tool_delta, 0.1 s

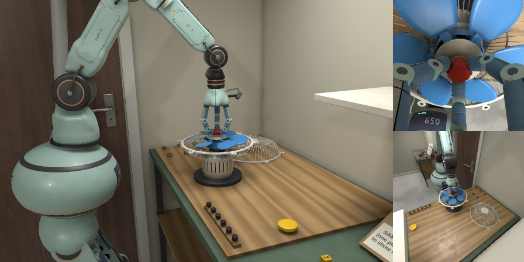R 61 303 1103, 0 100 0, -11 0 -99, 23, tips 0 -19 146, 18 10 146, -17 10 145. Base. Camera 494, -1 27 96, 100 3 0

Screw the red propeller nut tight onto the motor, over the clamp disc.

R501501499500500552485t500528484i466479473m532482475 B500500500
